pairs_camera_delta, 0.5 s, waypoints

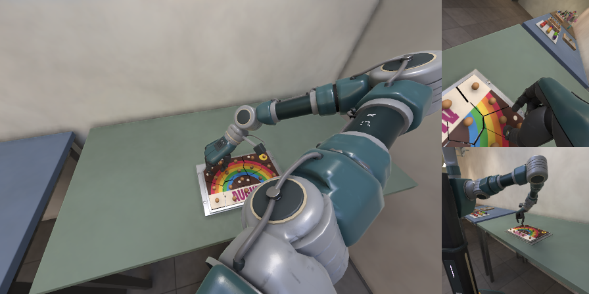R -14 86 608, -4 68 73, -91 27 -30, 15, tips 15 26 124, 15 67 125, 6 45 67, -10 41 60, -21 40 55. Base. Head -55 49. Camera 583, 0 -66 -75

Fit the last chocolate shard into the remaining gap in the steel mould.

position x=+86 y=-88 z=-9 rotation rx=+0.1 ry=+22.1 rz=+24.6 grip=+23 thumb thumb_x=+0 thumb_y=-17 thumb_z=+0 index index_x=+0 index_y=+17 index_z=+0 middle middle_x=+0 middle_y=-1 middle_z=+5 ring ring_x=+0 ring_y=-1 ring_z=+5 little little_x=+0 little_y=+0 little_z=+3 | base forward=+0 left=+0 turn_left=+0.0
